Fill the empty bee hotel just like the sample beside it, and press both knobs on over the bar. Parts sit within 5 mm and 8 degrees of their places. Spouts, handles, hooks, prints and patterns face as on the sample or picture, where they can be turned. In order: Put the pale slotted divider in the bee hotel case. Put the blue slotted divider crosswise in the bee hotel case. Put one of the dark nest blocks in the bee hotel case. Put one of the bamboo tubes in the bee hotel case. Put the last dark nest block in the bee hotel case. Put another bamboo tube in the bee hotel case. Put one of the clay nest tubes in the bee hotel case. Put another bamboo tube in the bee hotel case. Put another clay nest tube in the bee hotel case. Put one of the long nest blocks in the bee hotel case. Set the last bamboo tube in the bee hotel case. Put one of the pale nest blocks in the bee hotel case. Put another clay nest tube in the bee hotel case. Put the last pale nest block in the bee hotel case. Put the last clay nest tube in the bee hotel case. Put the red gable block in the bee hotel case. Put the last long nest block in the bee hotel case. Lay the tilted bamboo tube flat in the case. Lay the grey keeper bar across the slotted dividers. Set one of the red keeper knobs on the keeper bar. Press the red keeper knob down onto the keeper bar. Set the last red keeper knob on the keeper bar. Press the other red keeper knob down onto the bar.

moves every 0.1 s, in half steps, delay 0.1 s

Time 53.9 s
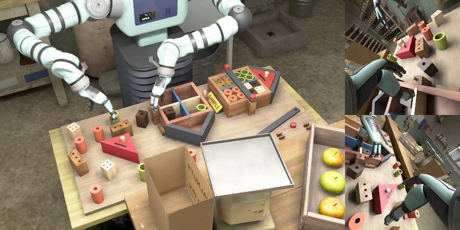C544 R436732489500600500588500453081t513490603i518589604m503590605e364687550 L477752520501600500535500594045t512490605i521432606m505432606e552694567

L440512499500496502500
L466514499
L488510501
hold
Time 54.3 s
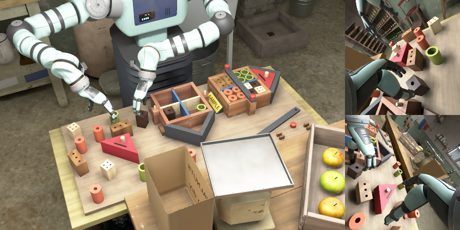C544 R436732489500600500588500453081t513490603i518589604m503590605e364688550 L465756519500600501533499594045t512490605i521432606m505432606e542696565

hold
hold
L500498502
hold
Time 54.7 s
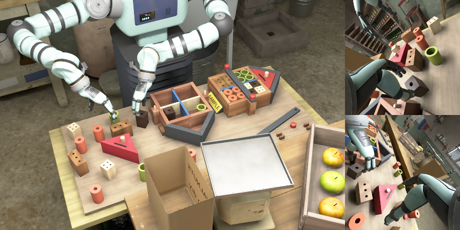C544 R436732489500600500588500453081t513490603i518589604m503590605e364688550 L465756519500600500533500594045t512490605i521432606m505432606e543697565

L502498504500498500500
L502508504
L500520504t500497500i499503500m500503500
L500524502t500495500i499505500m500505500
